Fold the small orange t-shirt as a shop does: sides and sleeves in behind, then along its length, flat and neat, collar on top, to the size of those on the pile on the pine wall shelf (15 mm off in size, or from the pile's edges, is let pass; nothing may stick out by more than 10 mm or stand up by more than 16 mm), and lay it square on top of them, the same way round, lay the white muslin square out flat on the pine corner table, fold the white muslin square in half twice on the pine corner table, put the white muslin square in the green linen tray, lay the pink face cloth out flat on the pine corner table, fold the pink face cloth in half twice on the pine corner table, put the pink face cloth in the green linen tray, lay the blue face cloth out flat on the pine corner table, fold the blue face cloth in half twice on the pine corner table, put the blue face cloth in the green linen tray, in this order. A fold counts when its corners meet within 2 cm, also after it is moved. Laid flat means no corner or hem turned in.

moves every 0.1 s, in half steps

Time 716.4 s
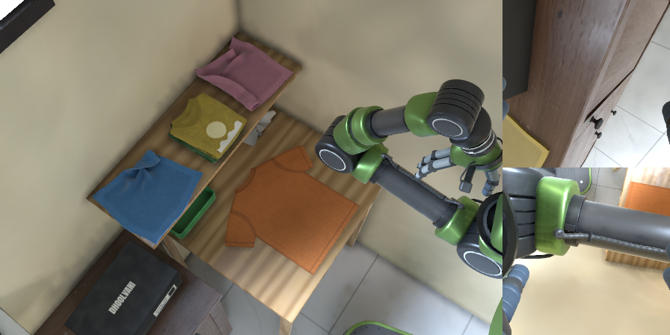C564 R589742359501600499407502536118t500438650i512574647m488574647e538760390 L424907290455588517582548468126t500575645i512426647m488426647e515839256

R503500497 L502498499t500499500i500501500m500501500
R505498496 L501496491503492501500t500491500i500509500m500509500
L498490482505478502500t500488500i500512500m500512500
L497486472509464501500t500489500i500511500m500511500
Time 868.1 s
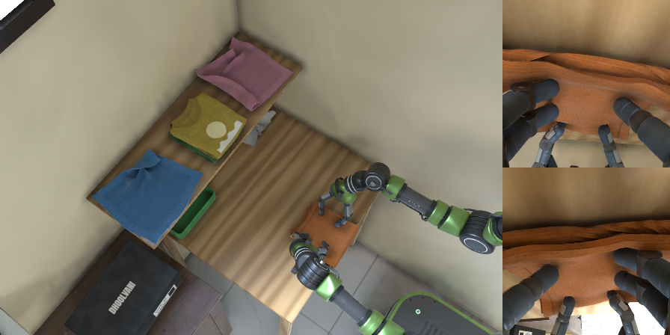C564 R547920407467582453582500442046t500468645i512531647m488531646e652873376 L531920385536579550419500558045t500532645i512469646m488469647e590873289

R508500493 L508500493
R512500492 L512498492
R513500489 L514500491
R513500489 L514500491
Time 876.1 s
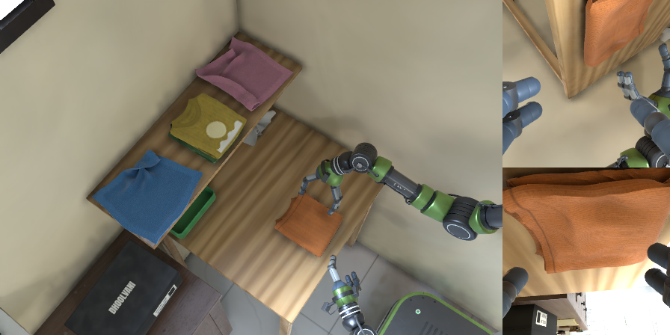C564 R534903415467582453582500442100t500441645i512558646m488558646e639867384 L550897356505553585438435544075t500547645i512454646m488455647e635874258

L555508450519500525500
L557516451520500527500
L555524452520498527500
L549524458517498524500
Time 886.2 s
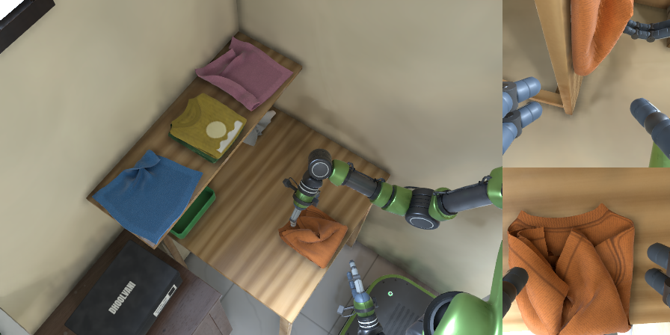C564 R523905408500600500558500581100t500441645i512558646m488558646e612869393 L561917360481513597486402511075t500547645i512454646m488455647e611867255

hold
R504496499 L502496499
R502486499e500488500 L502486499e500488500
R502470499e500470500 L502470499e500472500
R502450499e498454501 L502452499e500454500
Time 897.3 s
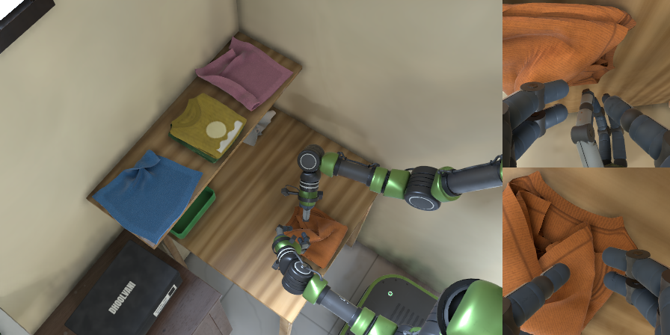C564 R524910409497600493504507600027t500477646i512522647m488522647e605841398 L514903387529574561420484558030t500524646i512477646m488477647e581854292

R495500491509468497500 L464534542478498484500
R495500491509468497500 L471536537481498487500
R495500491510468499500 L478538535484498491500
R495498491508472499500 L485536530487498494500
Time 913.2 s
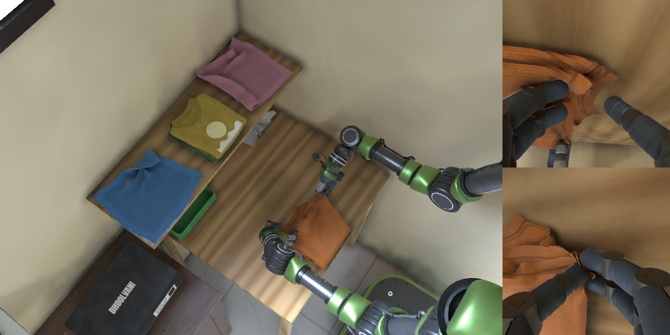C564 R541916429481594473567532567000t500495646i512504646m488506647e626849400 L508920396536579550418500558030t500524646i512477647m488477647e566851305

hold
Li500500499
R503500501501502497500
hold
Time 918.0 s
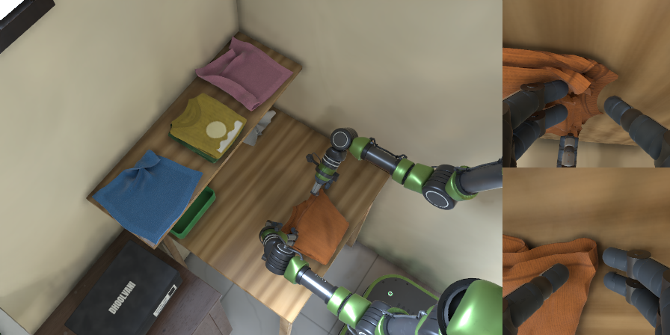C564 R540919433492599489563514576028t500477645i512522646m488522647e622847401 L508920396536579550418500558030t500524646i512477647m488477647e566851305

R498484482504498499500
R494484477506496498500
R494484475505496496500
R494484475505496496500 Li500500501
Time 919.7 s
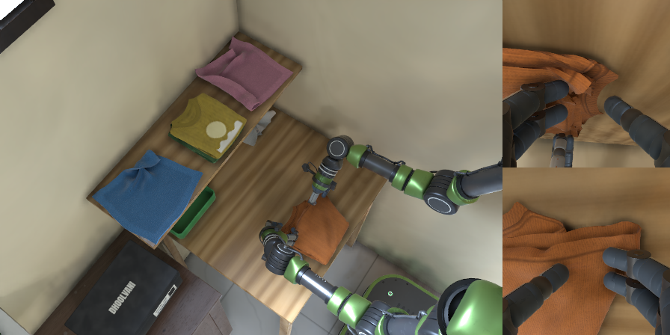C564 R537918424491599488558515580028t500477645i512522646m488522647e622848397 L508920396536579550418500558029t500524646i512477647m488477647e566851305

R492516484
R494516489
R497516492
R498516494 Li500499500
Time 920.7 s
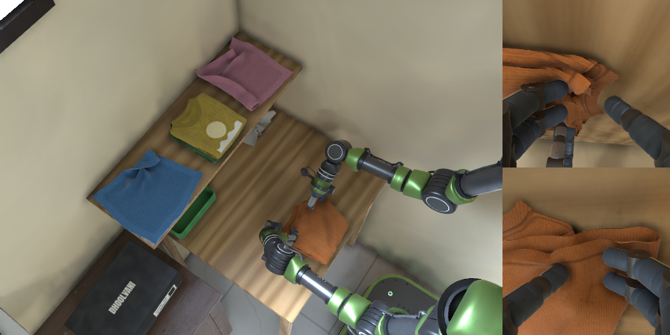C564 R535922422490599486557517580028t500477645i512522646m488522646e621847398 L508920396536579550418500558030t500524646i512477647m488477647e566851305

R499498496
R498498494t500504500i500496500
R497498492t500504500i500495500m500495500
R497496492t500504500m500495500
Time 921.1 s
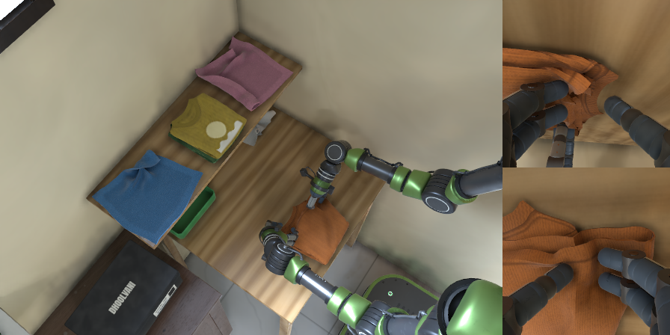C564 R535922422490599486557517580019t500481645i512518646m488517647e621847398 L508920396536579550418500558030t500524646i512477647m488477647e566851305

R497496492t500504500i500496500m500495500
R497496492t500504500i500495500m500495500
R497496492t500504500m500495500
R497496492t500504500i500495500m500495500
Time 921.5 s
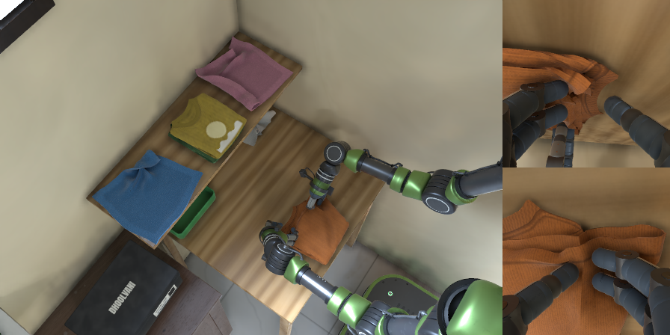C564 R534921421490599486557517580009t500486645i512513646m488511647e621847397 L508920396536579550418500558030t500524646i512477647m488477647e566851305

R497496492t500504500i500495500m500495500
R497498492t500504500i500495500m500495500
R497498492t500504500i500495500m500495500 Li500501500
Rt500504500i500495500m500494500 Li500501500
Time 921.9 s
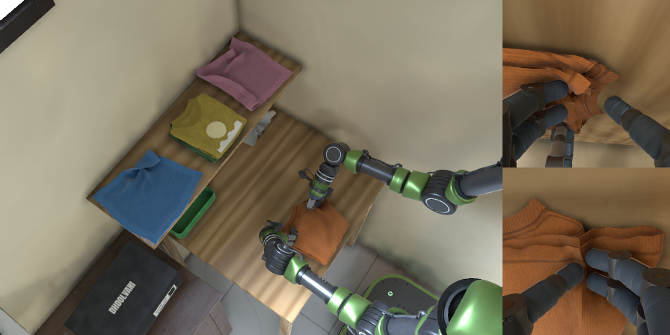C564 R533921420490599486557517580000t500490645i512508647m488506647e620847397 L508920396536579550418500558030t500524646i512477647m488477647e566851305

Rt500505500i500495500m500494500 Li500501500
Rt500505500i500494500 Li500499500
Rt500506500i500494500
Rt500509496i500493497m500491496
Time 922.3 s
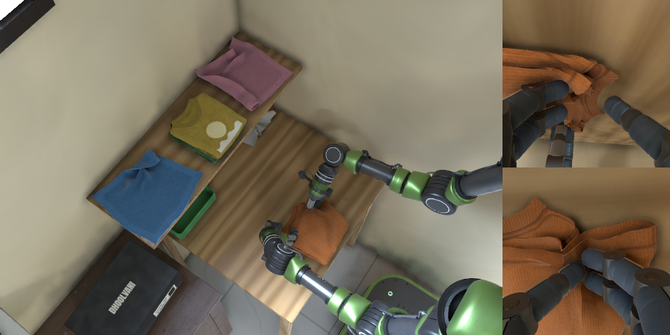C564 R533921419490599486557517580000t500491647i512505648m488505649e620847397 L508920396536579550418500558030t500524646i512477647m488477647e566851305

Rt500521488i500484491m500481490
Rt500531479i500476485m500472484
Rt500533477i500475485m500471482
Rt500531479i500479487
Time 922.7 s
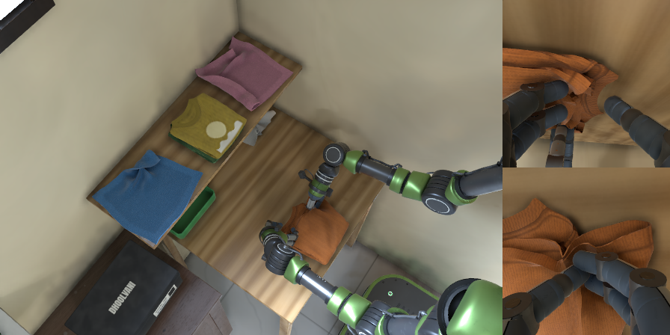C564 R533921419490599486557517580000t500495645i512497644m488504648e620847397 L508920396536579550418500558030t500524646i512477646m488477647e566851305

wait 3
R501490497498500501500
R501484497497500503500 Li500500501
R501478496495500504500
R501476496495500504500
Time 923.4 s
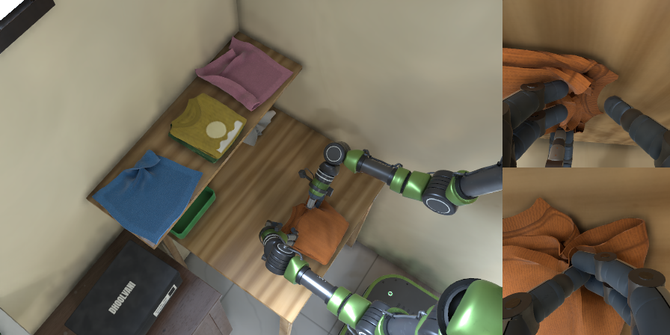C564 R533919419489598485557519580000t500495644i512497644m488504648e621848397 L508920396536579550418500558030t500524646i512477647m488477647e566851305

R499476492495500504500
R499476490495500504500
R499478485495500504500 Li500500499
R499478485495500504500
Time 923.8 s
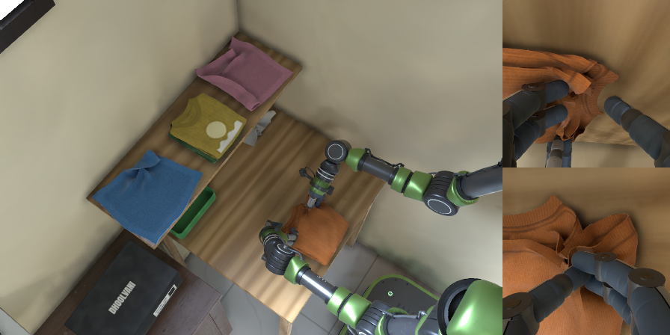C564 R533916418487597482557522579000t500495644i512497644m488504648e622848396 L508920396536579550418500558029t500524646i512477647m488477647e566851305

R499478484495500504500
R499478485495500504500
R499482490
hold
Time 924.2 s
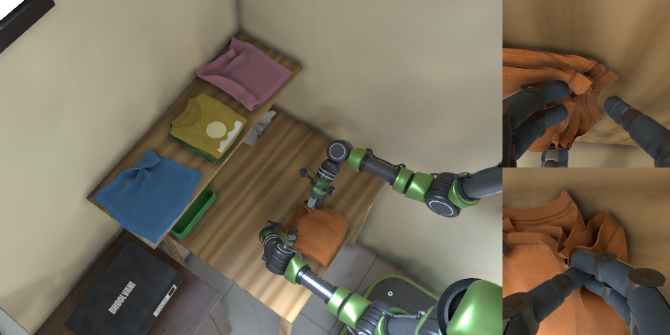C564 R532913416485597480556525579000t500495644i512497644m488504648e623849396 L508920396536579550418500558029t500524646i512477646m488477647e566851305

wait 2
Li500499501
hold
R502500499
R503504501
R504508505503500497500
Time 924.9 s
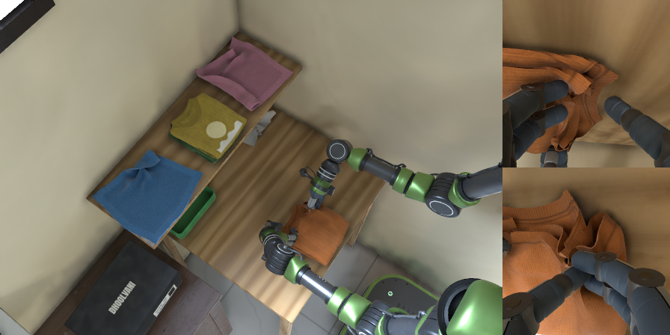C564 R532912415485597479556526579000t500495644i512497644m488504648e623849396 L508920396536579550418500558030t500524646i512477647m488477647e566851305

R505512509
R506514511505500496500
R506514513505500496500
R506514513505500496500
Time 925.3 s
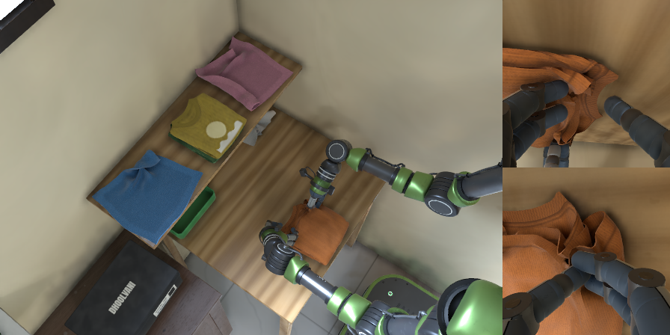C564 R533915417487597481557523579000t500495644i512497644m488504648e622848396 L508920396536579550418500558030t500524646i512477647m488477647e566851305

R506516511505500496500
R504518507506500498500
R504518505506500498500
R502518506
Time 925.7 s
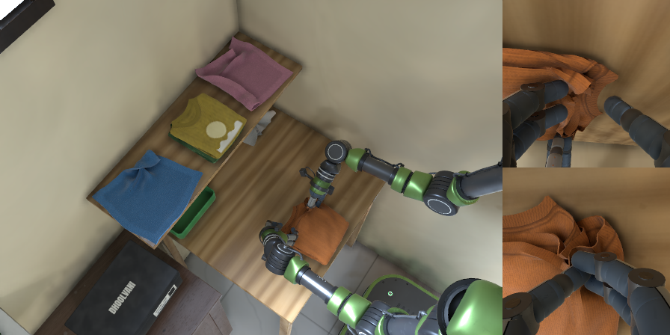C564 R533917419488598484557520580000t500495644i512497644m488504648e622848397 L508920396536579550418500558030t500524646i512477647m488477647e566851305

R502518506503500497500
R502518506503500497500 Li500500499
R501514504
hold
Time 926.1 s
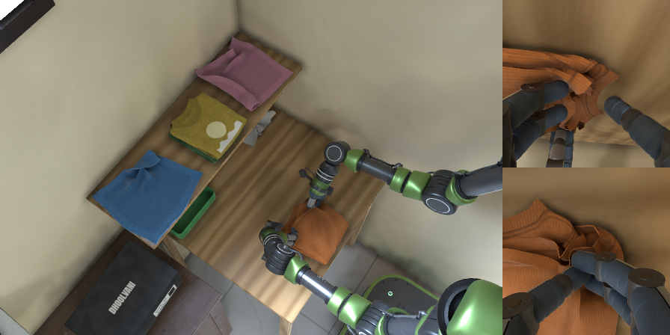C564 R534920420490598486557518580000t500495644i512497644m488504648e621848397 L508920396536579550418500558029t500524646i512477646m488477647e566851305

hold
hold
Li500500501
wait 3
R503498501t500529480i500482488m500472483
R505498502499500503500t500520488i500491494m500481489
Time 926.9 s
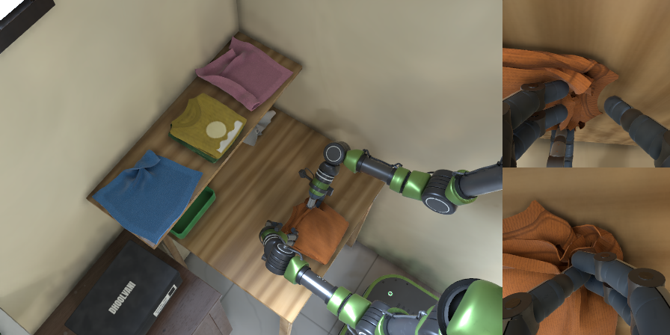C564 R534921420490598486557518580000t500495644i512497644m488504648e621847397 L508920396536579550418500558029t500524646i512477647m488477647e566851305

R506498504t500500497i500509500m500500496
R506500506t500486501i500518502m500514499
R506500506498500501500t500483502i500519502m500516499
R506500506496500501500t500481503i500517503m500517500
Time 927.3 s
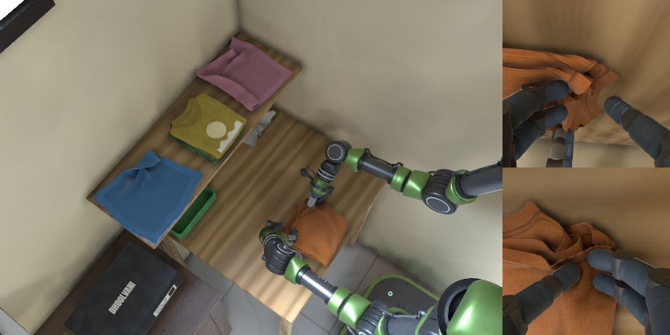C564 R534921421489598485557519580014t500483645i512513646m488516646e621848398 L508920396536579550418500558029t500524646i512477647m488477647e566851305

R506498506t500491501i500510501m500509500
R506498506497500503500t500498500m500503500
R506498504i500502500
R506500504i500499500
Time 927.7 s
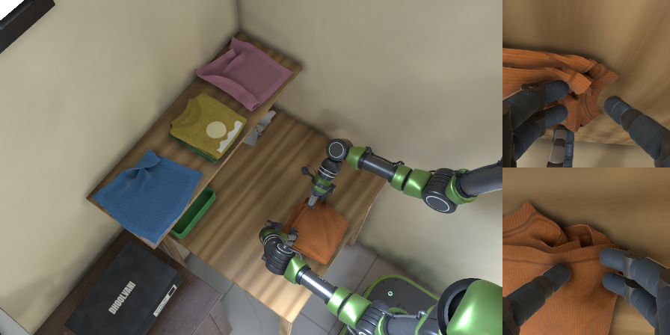C564 R535921422488598483557521580025t500478646i512520646m488521646e621847398 L508920396536579550418500558029t500524646i512477647m488477647e566851305

R506500504499500503500t500504499i500496500m500498500
R506500504496500501500t500507498i500494499m500495499
Li500499500
Rt500504499m500497499
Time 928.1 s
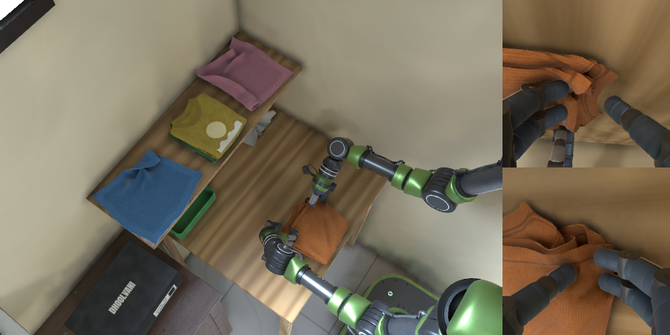C564 R536921423487597482557523579015t500484644i512515646m488517645e621847399 L508920396536579550418500558030t500524646i512477647m488477647e566851305

R503498501t500501500m500499500
Rt500499501m500501501
Ri500500501
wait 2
R506498504495500504500
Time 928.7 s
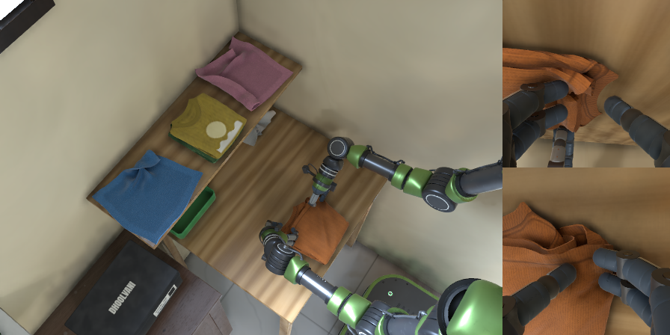C564 R536921423487597481557523579016t500483645i512514646m488517646e621847399 L508920396536579550418500558030t500524646i512477647m488477647e566851305

R508496512490500508500
R513496519485500511500
R514496523484500514500
R517498524
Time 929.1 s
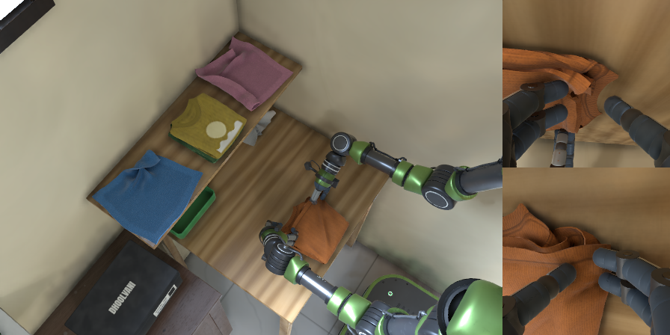C564 R537921425482595475555531577016t500483645i512514647m488517646e621847401 L508920396536579550418500558030t500524646i512477647m488477647e566851305

R515498525
R517498526
R517496526500500500500
R514490523508500493500
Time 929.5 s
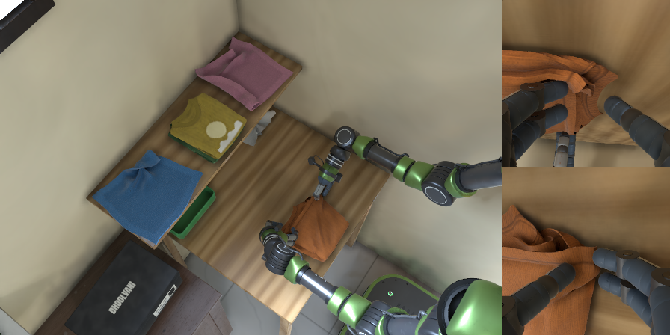C564 R539920429480594472555534576017t500482645i512514647m488517646e622846404 L508920396536579550418500558030t500524646i512477647m488477647e566851305

R511480515519500487500 Li500501500
R505474502522500484500t500501500
R499472490520500485500t500497500i500506500m500503500
R494472481519500487500t500496500
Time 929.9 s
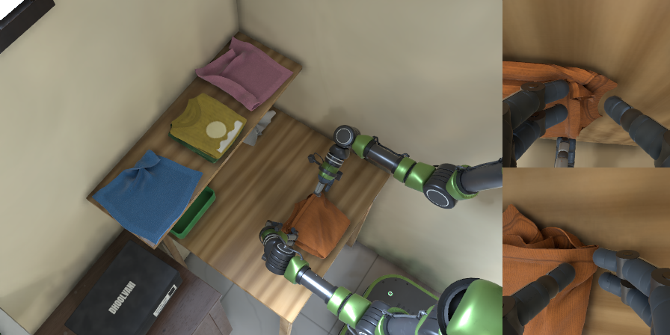C564 R540917431487597481557523579018t500482645i512515647m488518646e623847401 L508920396536579550418500558029t500524646i512477647m488477647e566851305

R491474480515500489500
R493480485512500492500t500499500
hold
Li500499500
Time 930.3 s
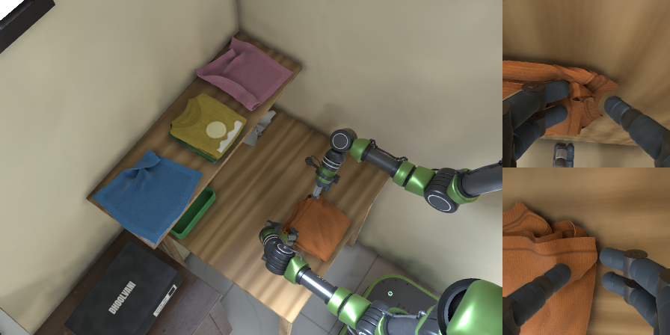C564 R539914429492599489557514581024t500479645i512520647m488520646e623848399 L508920396536579550418500558029t500524646i512478647m488477647e566851305

R501498497
hold
hold
R504506501
R508512504
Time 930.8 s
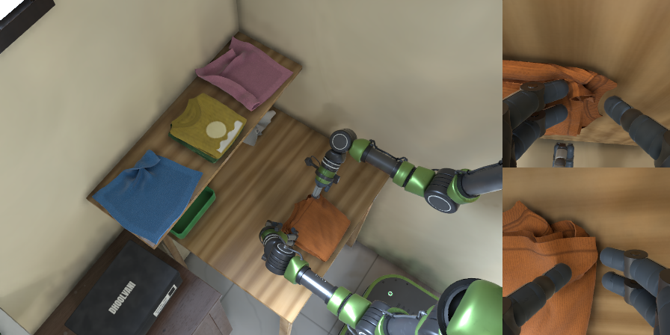C564 R539915429492599489558514581024t500479645i512520647m488520646e623848398 L508920396536579550418500558030t500524646i512477647m488477647e566851305

R511518507
R513520506
R513520508
R513520506
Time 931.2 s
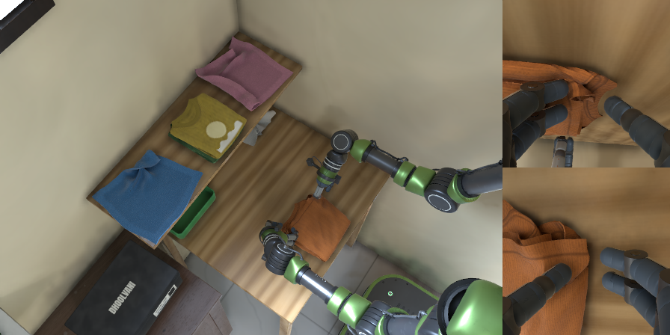C564 R541918430492599489558514581024t500479645i512520647m488520646e623848399 L508920396536579550418500558030t500524646i512477647m488477647e566851305

R510524505
R505528502
R504522499
hold
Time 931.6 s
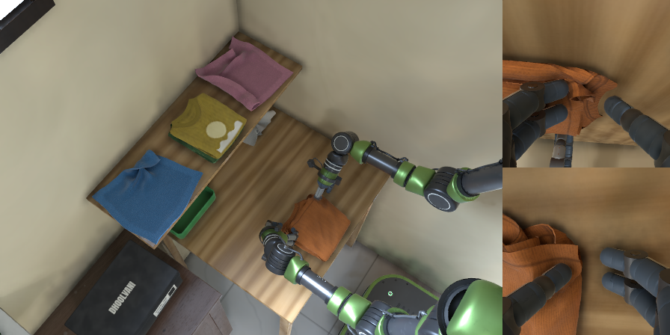C564 R542922431492599489558514581024t500479645i512520647m488520646e623848400 L508920396536579550418500558030t500524646i512477647m488477647e566851305

hold
hold
R502500499
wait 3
R499498496t500505500i500495500m500496500
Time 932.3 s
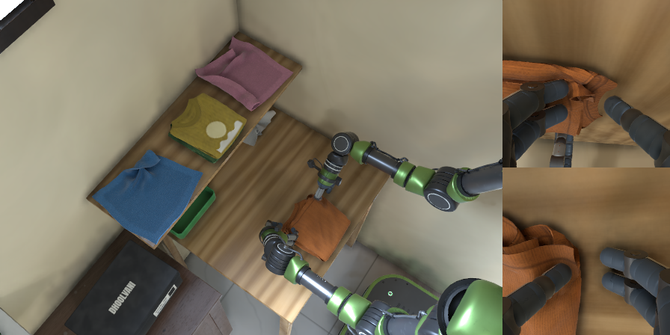C564 R542922431492599489558514581024t500479645i512520647m488520646e623848400 L508920396536579550418500558030t500524646i512477647m488477647e566851305

R498498494
R496498493502500499500i500495500m500496500
R496498493t500505500i500495500m500496500
R497498492504500499500t500505500i500495500m500496500
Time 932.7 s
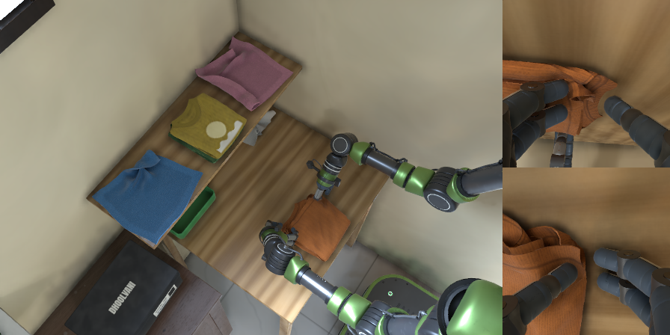C564 R541922430492599489558513581013t500485645i512514647m488516646e623848399 L508920396536579550418500558030t500524646i512477647m488477647e566851305

R497498492i500495500m500496500
R497498492t500505500i500495500m500496500
R497498492502500499500t500505500i500495500m500496500
R497500492501500497500t500505500i500495500m500496500
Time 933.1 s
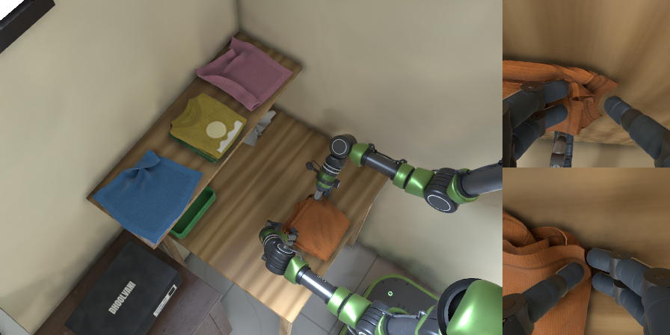C564 R541922429493599491558512581003t500490645i512509647m488511646e623848399 L508920396536579550418500558030t500524646i512477647m488477647e566851305

R497500492t500505500i500495500m500496500
Rt500505500i500494500m500495500
R499498496502500499500t500505500i500494500m500495500
Rt500506500i500494499m500495500
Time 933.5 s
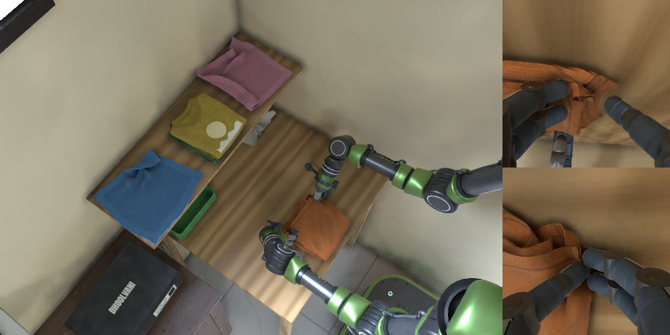C564 R540922428494599491558511581000t500493647i512506648m488507647e622848399 L508920396536579550418500558030t500524646i512477647m488477647e566851305

Rt500502499m500495500
Rm500494499
Rt500505498m500497499
Rt500517492i500487494m500490495
Rt500528484i500478488m500481489
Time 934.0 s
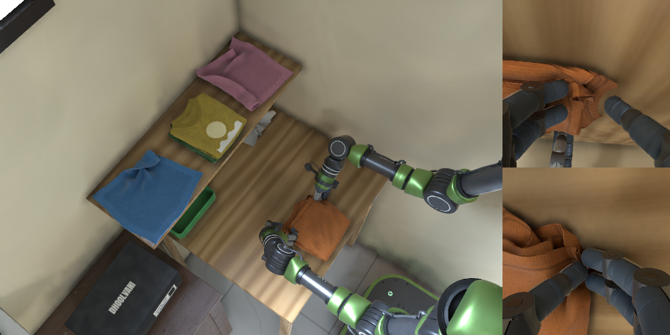C564 R540922428494599492558510581000t500493647i512505648m488506648e622848398 L508920396536579550418500558030t500524646i512477647m488477647e566851305

Rt500535476i500472483m500475484
Rt500533477
Rm500475485
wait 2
R501490497497500503500
R501482497493500504500
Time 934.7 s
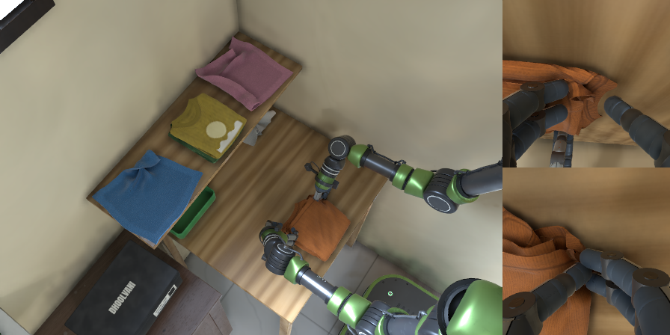C564 R540922428494599491558511581000t500496645i512503647m488506647e622848398 L508920396536579550418500558030t500524646i512477647m488477647e566851305

R501474497492500507500
R501472497490500508500
R500474494490500508500
R499476490490500508500
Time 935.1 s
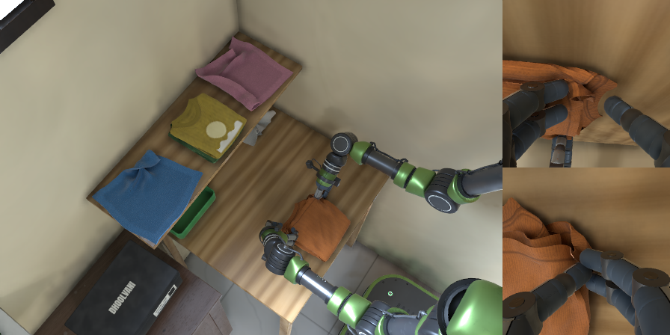C564 R540918428490599486557517580000t500496645i512504647m488506647e623848399 L508920396536579550418500558030t500524646i512477647m488477647e566851305

R495476487490500508500
R495476485490500508500
R495476485490500508500
R495478485490500508500
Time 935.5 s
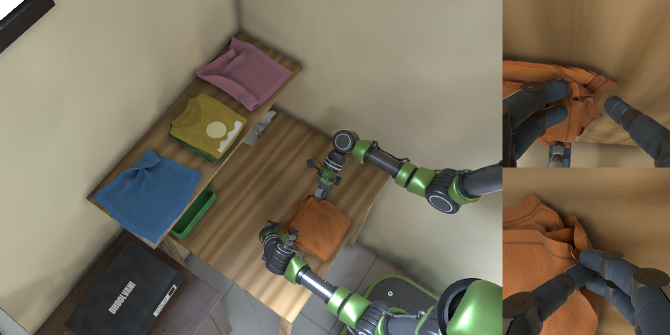C564 R539915425486597481556523579000t500496645i512504647m488506647e624848398 L508920396536579550418500558030t500524646i512477647m488477647e566851305

R496482489491500505500
hold
hold
hold
